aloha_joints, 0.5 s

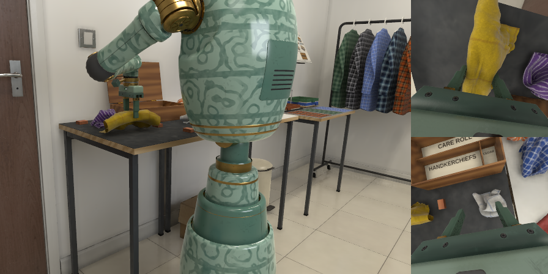R joints 67 66 -75 126 76 -88 -92, 464 -281 967, 46 1 -89, 1 -100 -1, 70. L joints 61 18 -67 85 96 -118 7, 486 78 879, 0 -1 -100, 100 -1 0, 55. Torso joints 359. Base. Camera -625 868 1094, 64 -73 -22, -75 -67 4
[1.065, 0.313, -1.173, 1.480, 1.678, -2.059, 0.128, 0.50, 1.177, 1.146, -1.307, 2.196, 1.333, -1.532, -1.610, 0.64, 0.359, 0.000, 0.000, 0.000]

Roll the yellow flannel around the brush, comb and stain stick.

[1.120, 0.339, -1.189, 1.554, 1.777, -2.121, 0.218, 0.47, 1.177, 1.146, -1.307, 2.196, 1.333, -1.533, -1.609, 0.64, 0.359, 0.000, 0.000, 0.000]
